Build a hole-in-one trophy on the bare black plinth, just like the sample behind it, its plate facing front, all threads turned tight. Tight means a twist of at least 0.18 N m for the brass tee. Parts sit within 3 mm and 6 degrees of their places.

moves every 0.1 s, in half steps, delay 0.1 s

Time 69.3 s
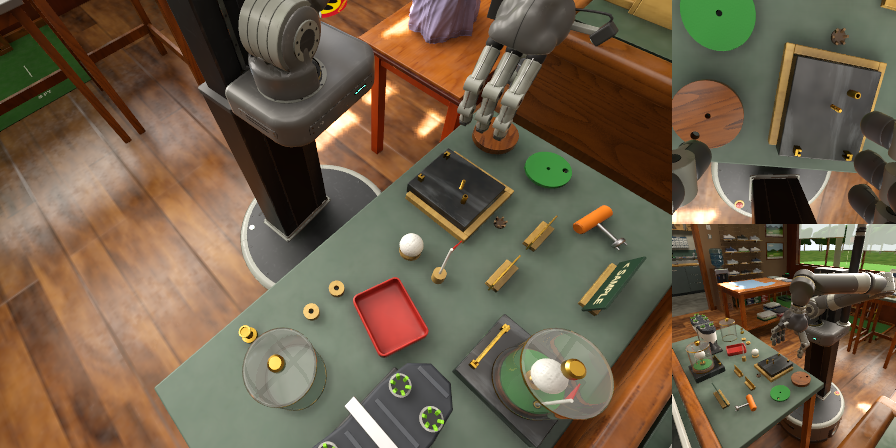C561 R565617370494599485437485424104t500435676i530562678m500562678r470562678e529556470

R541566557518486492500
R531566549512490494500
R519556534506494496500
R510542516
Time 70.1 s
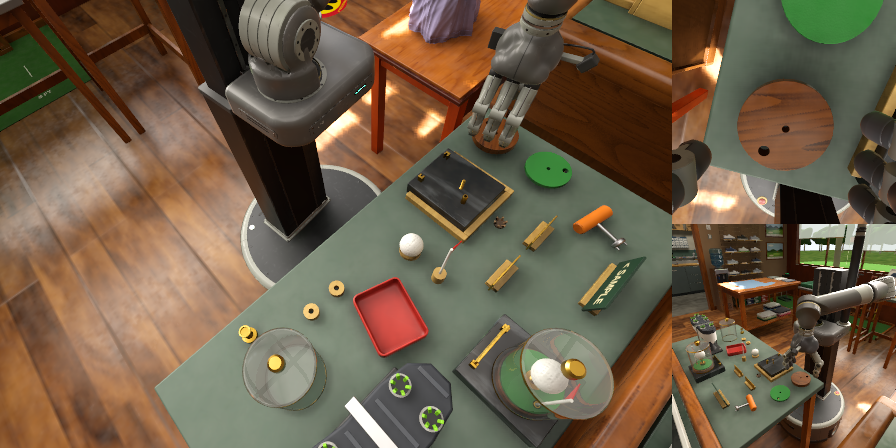C561 R574637384499600498445498416104t500435676i530562678m500562678r470562678e529560472

R500500498
R500512496
R502528494
R504536494
R502538494
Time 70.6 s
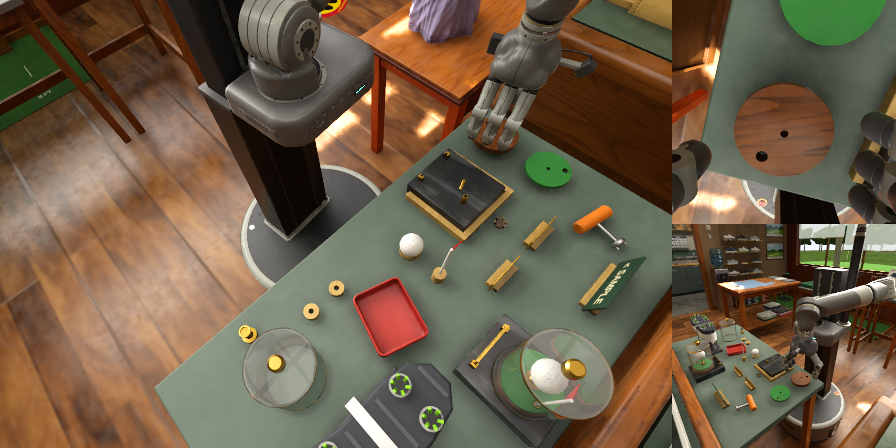C561 R574641383499600498445498416104t500435676i530562678m500562678r470562678e531562471

R500532498
R500524500
R498520500
R498518500e506522506
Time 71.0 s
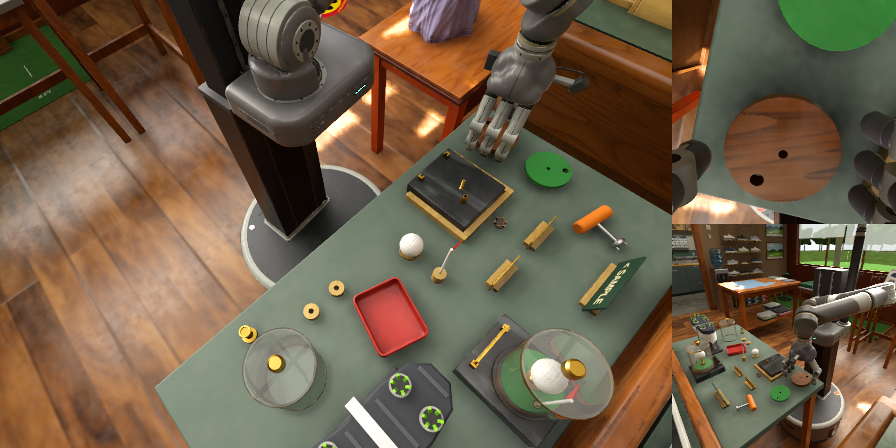C561 R575647382499600498445498416104t500435676i530562678m500562678r470562678e533565472

Re504518506
hold
hold
R500500498t500506500i500496500m500496500r500496500
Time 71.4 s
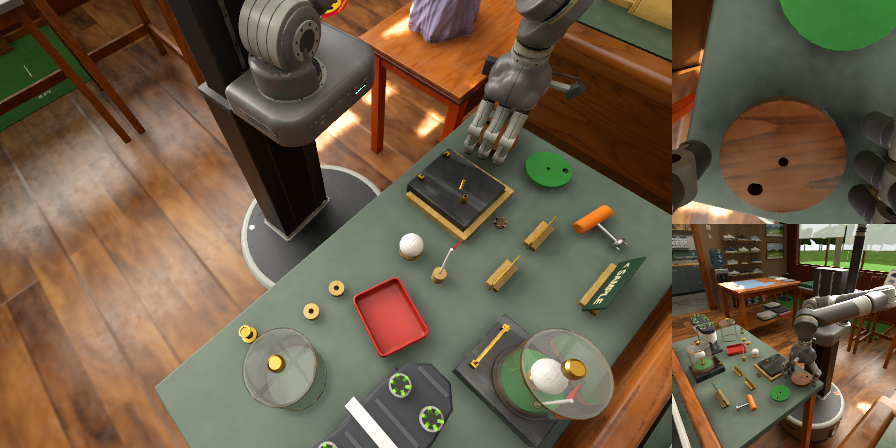C561 R574650382499600498445498416104t500435676i530562678m500562678r470562678e534568472

Rt500514500i500488500m500488500r500488500
R500500500t500513500i500488500m500488500r500488500
Ri500488500m500488500r500488500
Rt500498500i500499500m500498500r500499500
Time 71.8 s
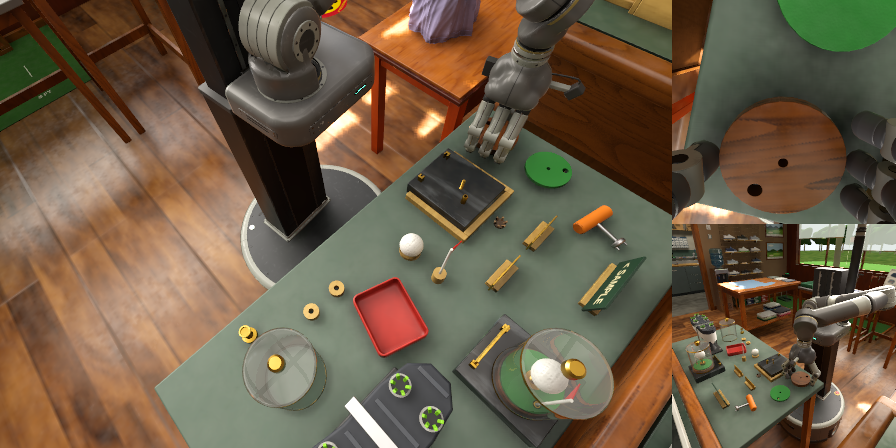C561 R574650382499600498445498416087t500444676i530552678m500555678r470552678e534568472

Rt500510500i500496500m500492500r500496500
Rt500523497i500491499m500486499r500491499
Rt500528496i500488499m500484499r500488499
Rt500531494i500483498m500475497r500483498
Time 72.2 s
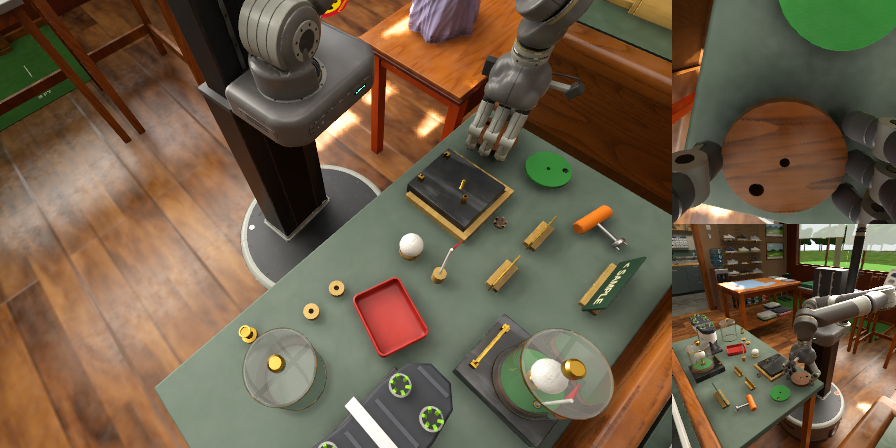C561 R574650382499600498445498416085t500446676i530548678m500555678r470548678e534568472

Rt500531494i500483498m500472497
Rr500484498
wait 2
R498482498500496500500
R496466494500488500500
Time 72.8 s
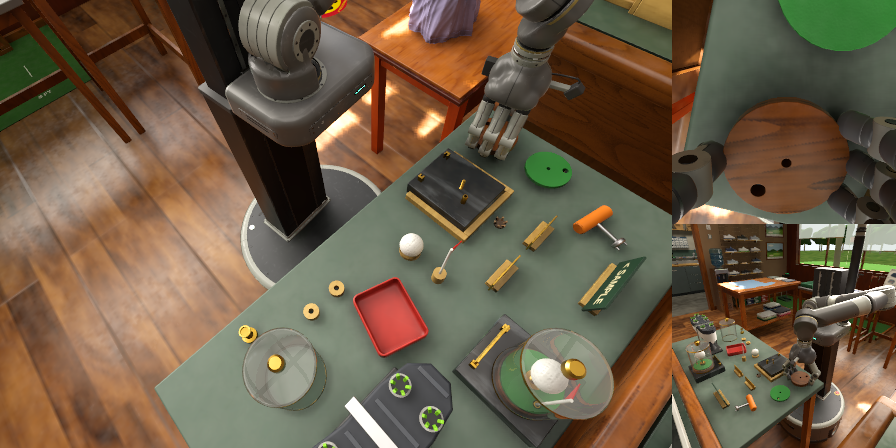C561 R574648382499600498446498416084t500447676i530546678m500554678r470545678e533567472

R492466488500474500500
R488472484500460500500
R484476480502448500500
R485480478502442500500
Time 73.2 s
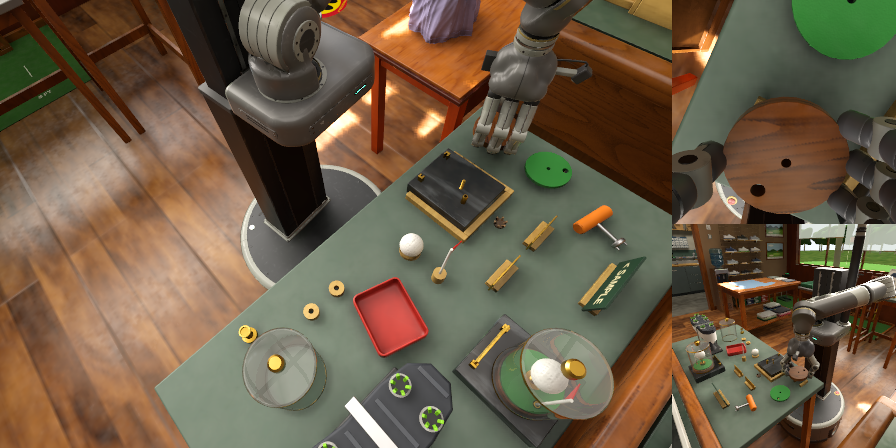C561 R572642379500600499474499404084t500447676i530546678m500554678r470545678e530555467

R483482478500440500500
R483484478500440500500
R483484476500440500500
R483486476500440500500e479448460
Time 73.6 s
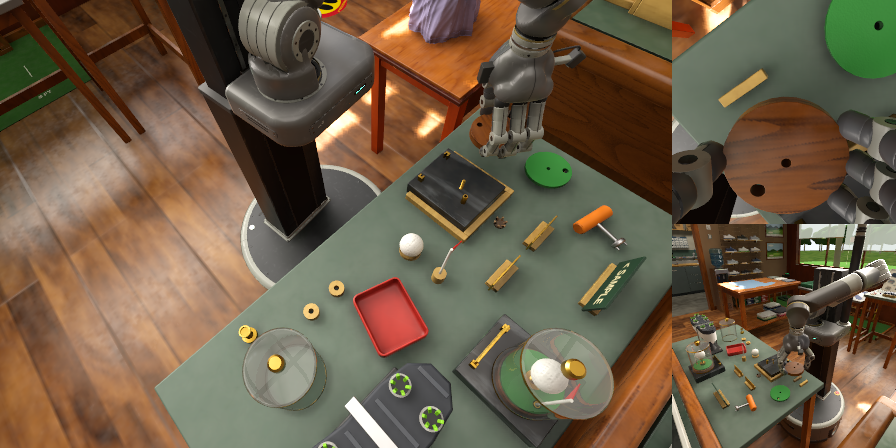C561 R568638373500600499521499402084t500447676i530546678m500554678r470545678e525540458

R483486476500440500500e479450460
R483486476500440500500e475448453
R481488476500440500500e471450451
R481490476500440500500
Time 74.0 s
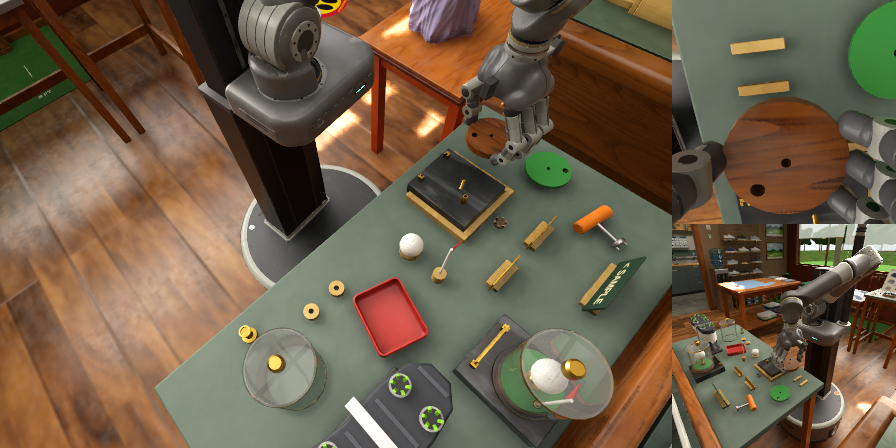C561 R565636369501600500559499419084t500447676i530546678m500554678r470545678e521531451

R483490476500442500500
R483490474500442500500
R481490474500440500500
R481492474500440500500e467466447
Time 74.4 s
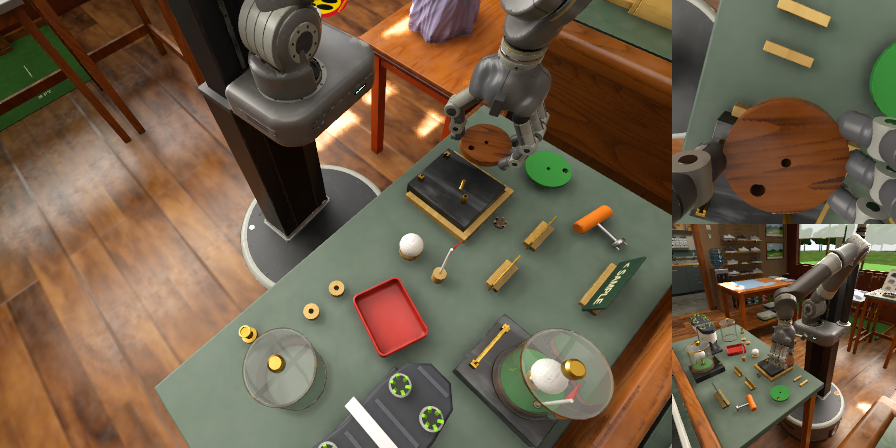C561 R560633362501600501592499460084t500447676i530546678m500554678r470545678e512518435

R481494474500440500500e469472449
R483494474500440500500e467474449
R481494474500442498500e467476451
R481496474500442498500
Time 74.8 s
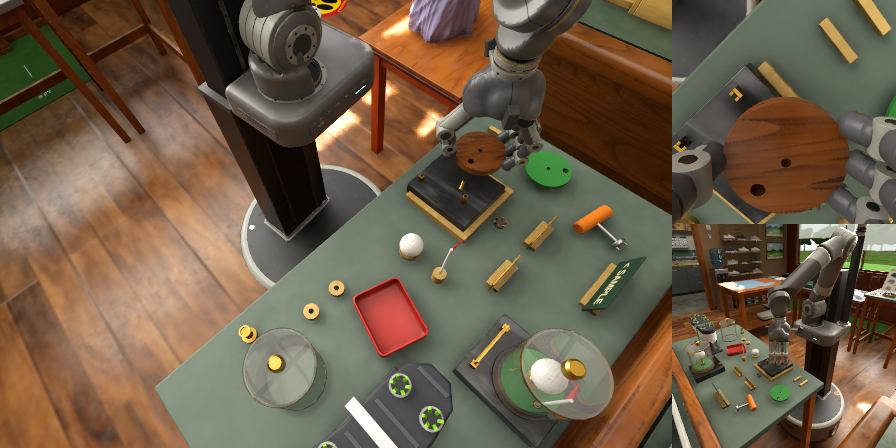C561 R557632357501600501600499500084t500447676i530546678m500554678r470545678e507513426

R481500474498440500500
R483502474498442500500
R483504476500450498500
R485510478500460498500
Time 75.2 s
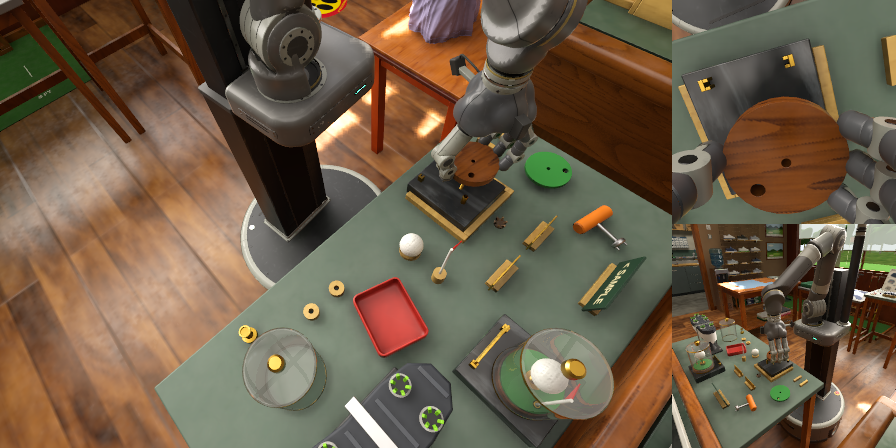C561 R552632351501600502590498544084t500447676i530546678m500554678r470545678e500509415

R488518484498474500500
R494524492498486500500e522508499
R498516496
R498506498
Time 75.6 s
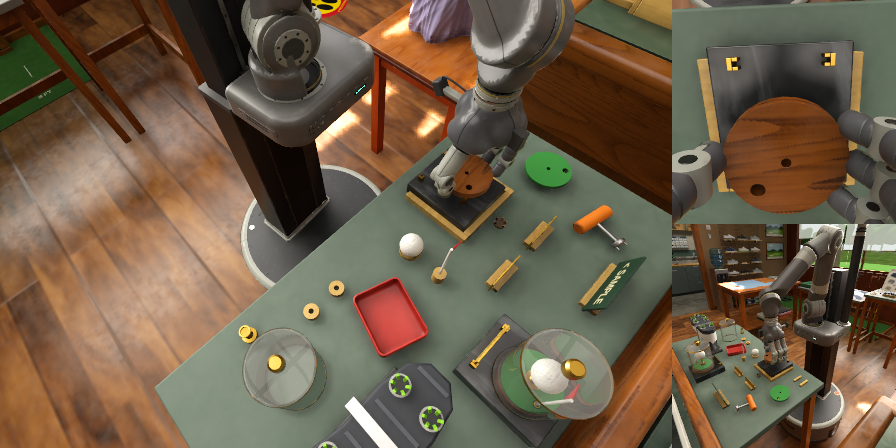C561 R550637348502600502580498560084t500447676i530546678m500554678r470545678e502510412

hold
hold
hold
R500504502
R500508504
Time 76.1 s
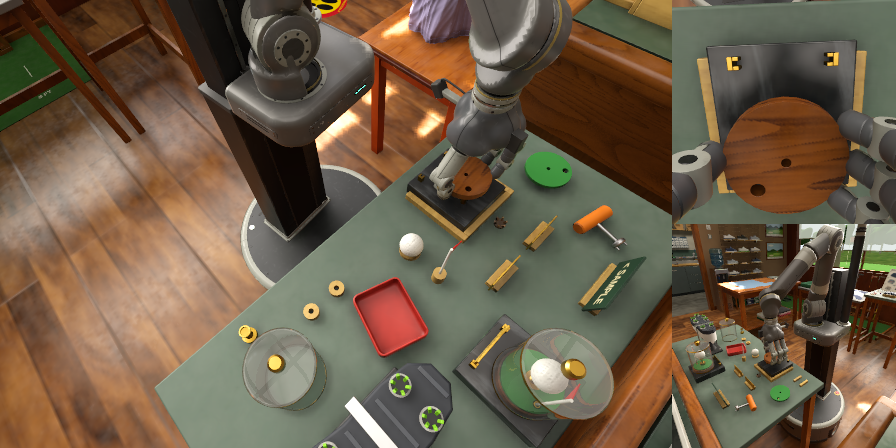C561 R550637348502600502580498560084t500447676i530546678m500554678r470545678e502510412

R500510502
R500510500
R500500500
hold
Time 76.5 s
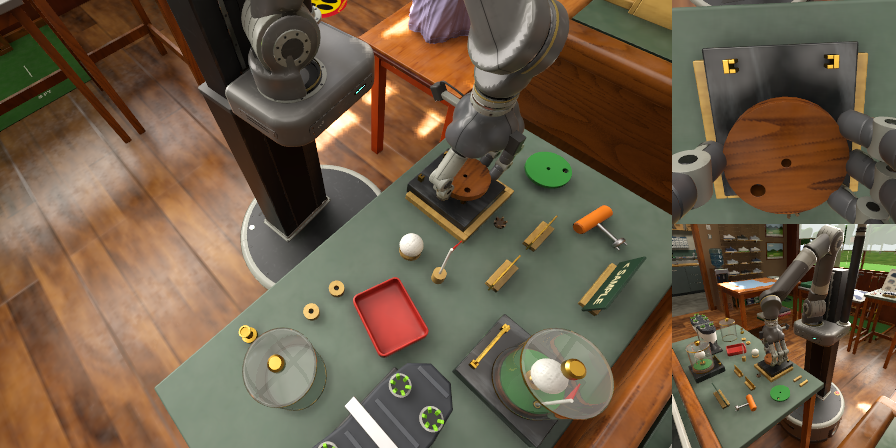C561 R550639348502600501580498560084t500447676i530546678m500554678r470545678e504510412

hold
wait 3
R500498500
R500492500
R500488500
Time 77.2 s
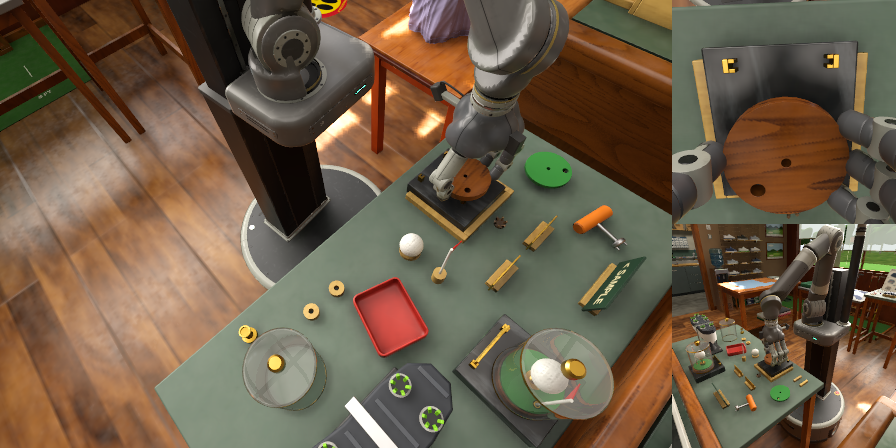C561 R550639348502600502580498560084t500447676i530546678m500554678r470545678e503510412

R500492500502498500500
hold
hold
hold
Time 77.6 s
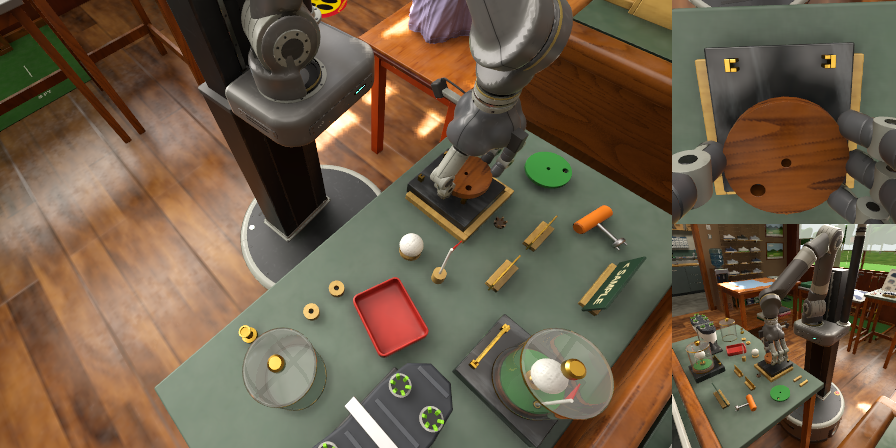C561 R550637348502600502580497560084t500447676i530546678m500554678r470545678e502510412

hold
R498504498498502500500
R498508498
R500510498
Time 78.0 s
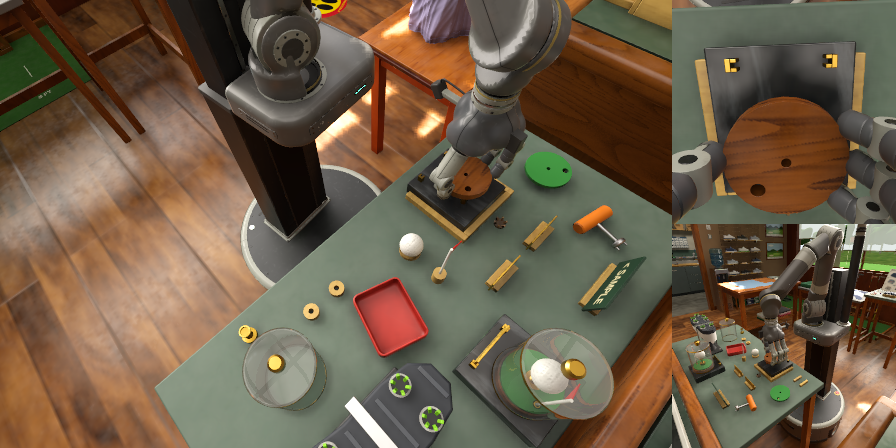C561 R550638348502600502580497559084t500447676i530546678m500554678r470545678e503510412

R500510498
R500510500
R500510500
R500510500
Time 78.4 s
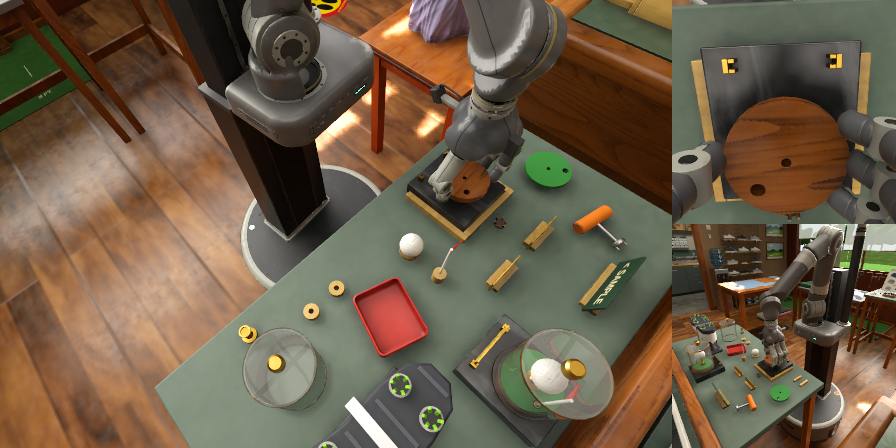C561 R550640348502600502580498559084t500447676i530546678m500554678r470545678e505511412

R500510500
R500510500
R500510500
R500510500
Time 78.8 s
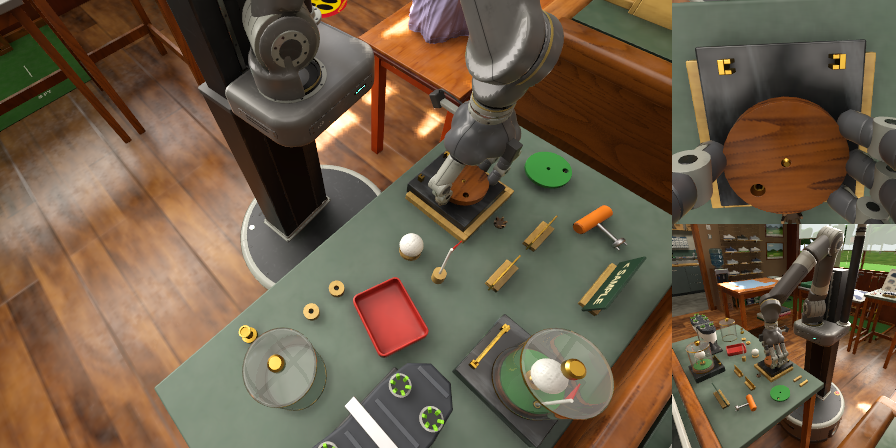C561 R550643348502600502580498560084t500447676i530546678m500554678r470545678e507512411

R498510500
R498510500
R500510500
R500500500
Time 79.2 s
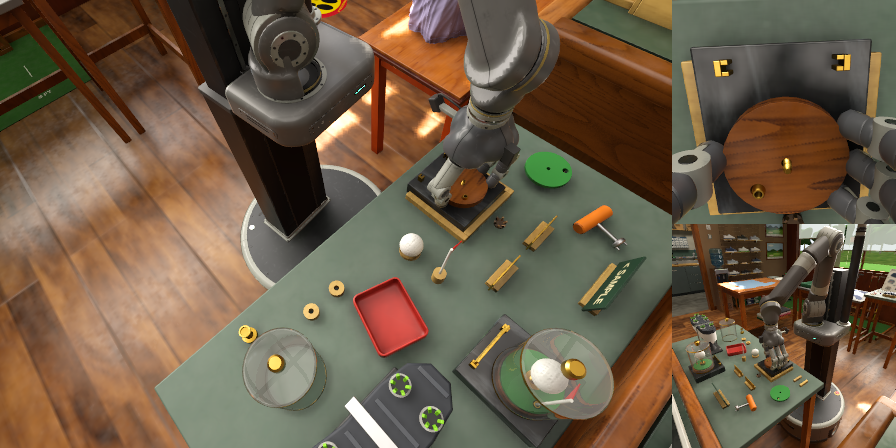C561 R550645348502600501580498559084t500447676i530546678m500554678r470545678e509512411

hold
hold
hold
hold
hold
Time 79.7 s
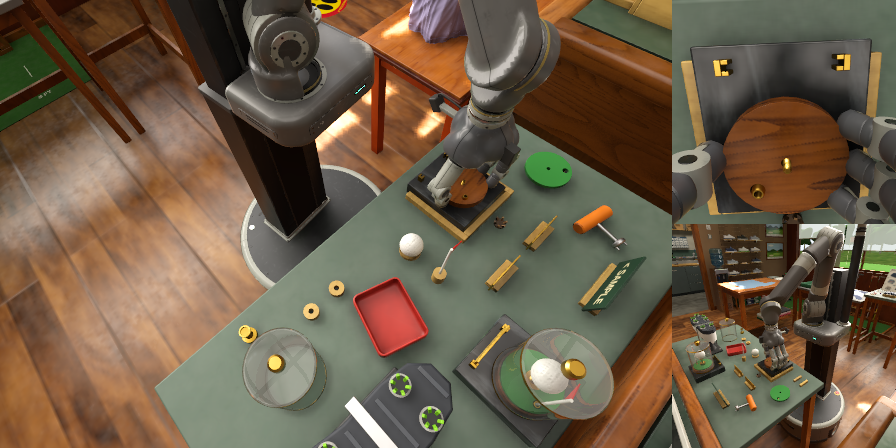C561 R550645348502600501580498560087t500445676i530547678m500556678r470546678e508512411

Rt500528495i500486498m500476497r500487498
Rt500513499i500494500m500489500r500494500
Rt500499500i500501500m500501500r500501500
Rt500498500i500502500m500502500r500502500
Rt500497500i500503500m500503500r500503500
Rt500497500i500504500m500503500r500504500
Rt500491500i500514500m500509500r500514500
Ri500512500m500507500
Rt500495500m500503500r500510500
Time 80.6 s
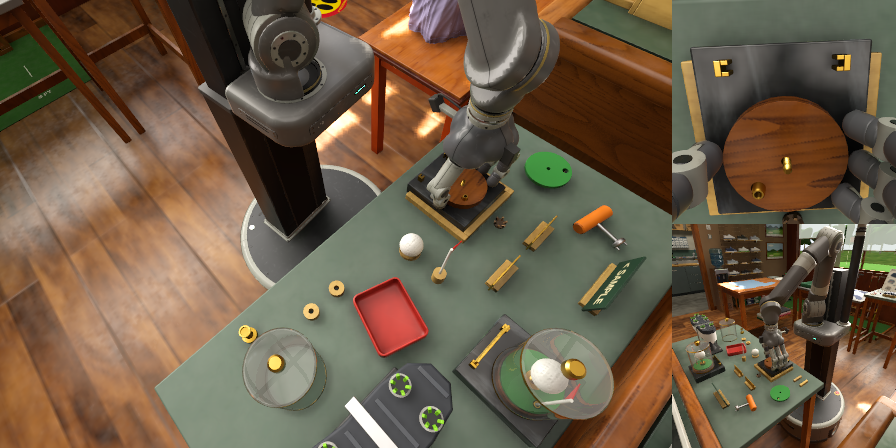C561 R550645348502600502580498560098t500440676i530555678m500561678r470554678e508512411

Rm500497500r500503500
Rm500497500
hold
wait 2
R500482500
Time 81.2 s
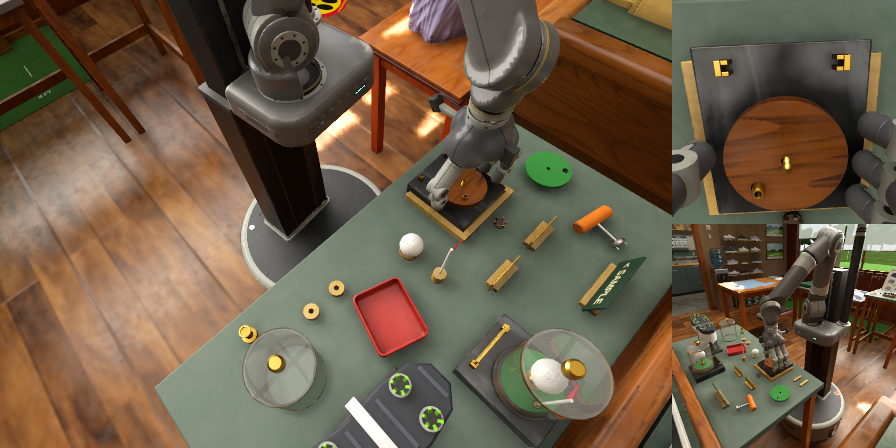C561 R550645348502600502580498560100t500438676i530560678m500561678r470560678e508512411

R500462500
R506456502500498500500
R518460504500492502500
R534468507500484502500
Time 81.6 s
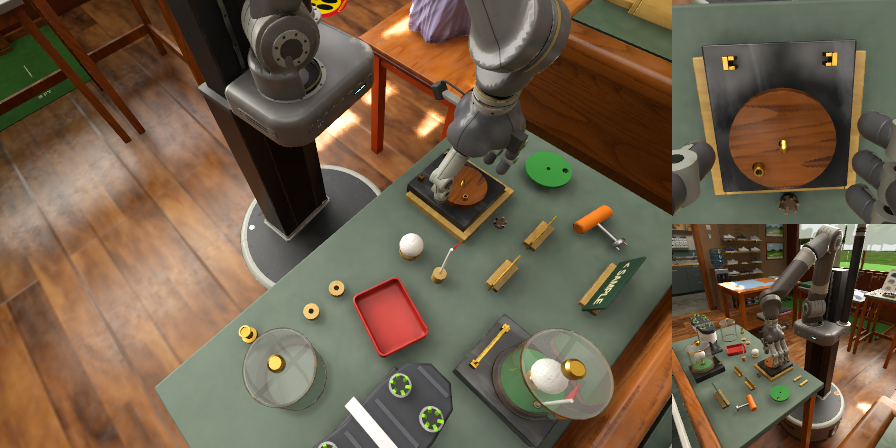C561 R552636348502600501579498562100t500438676i530560678m500561678r470560678e501510411

R548474511500478500500
R558480513500472500500e526510509
R566484516500468500500e536514511
R572488518500466500500
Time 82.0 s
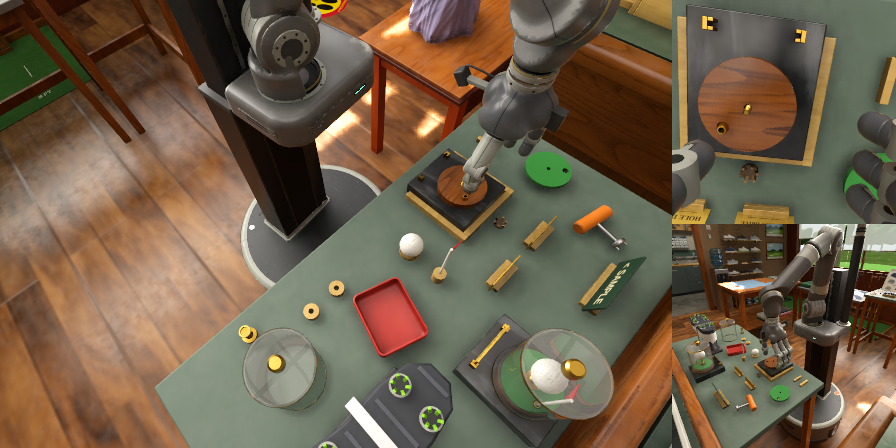C561 R563631351501600501566498575100t500438676i530560678m500561678r470560678e504510412

R570492516500466500500
R570496516500466500500
R572502518500468500500
R570506518500468498500
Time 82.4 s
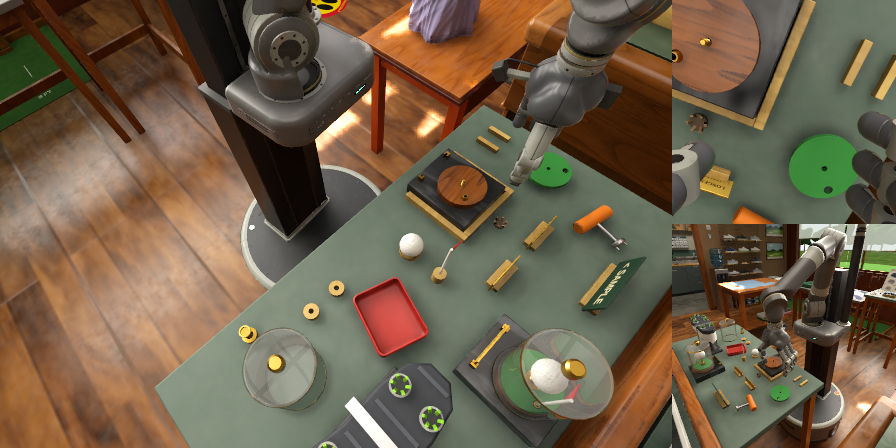C561 R579630355500600501544499590100t500438676i530560678m500561678r470560678e513514413

R566510516502468498500e542526501
R558518511502472498500
R548526511500480498500
R528526507500488498500
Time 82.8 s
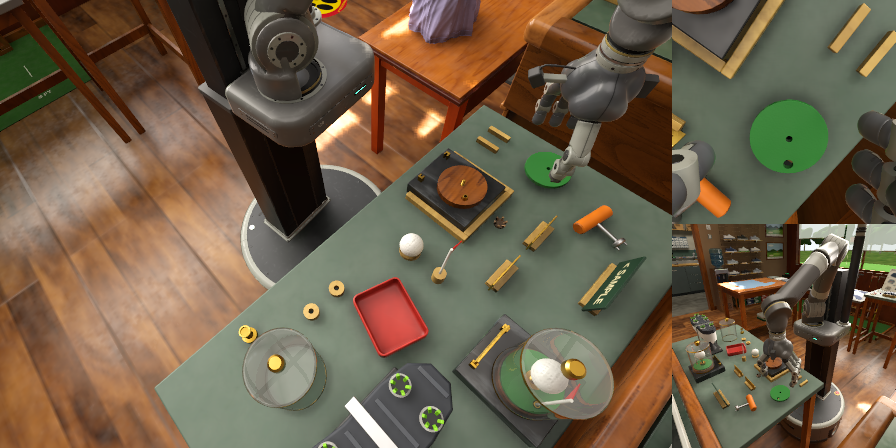C561 R593633358500600502523498597100t500438676i530560678m500561678r470560678e523520413

R510524502
R502516500
R500506500
hold
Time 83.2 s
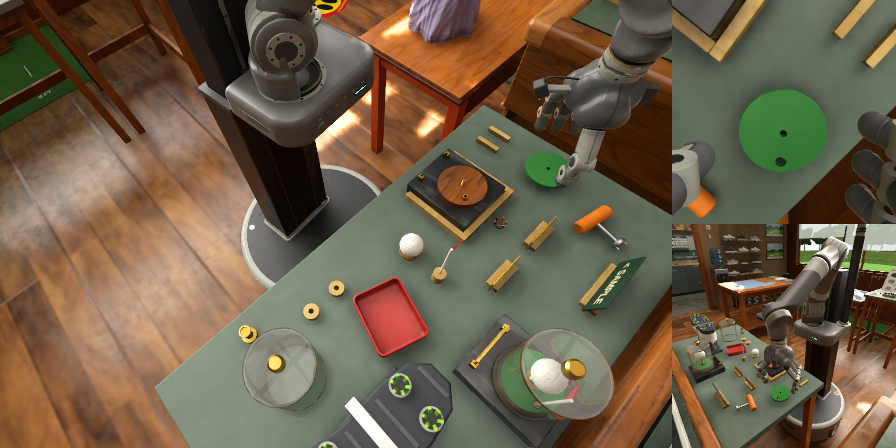C561 R595638359500600502520498598100t500438676i530560678m500561678r470560678e527523413

hold
hold
R500516500
R502532500
